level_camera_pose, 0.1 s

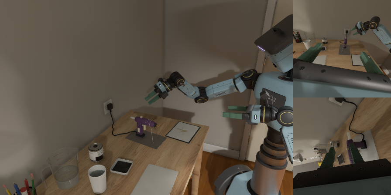R -2 509 1126, -81 55 -20, 37 74 56, 42. L 340 421 800, -86 13 49, 51 18 84, 110. Camera 722, -1 40 92, 100 3 0
R499627532419555480537574556042 L585605450414513549551518584110

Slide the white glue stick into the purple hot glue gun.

R500627531419555480537574556042
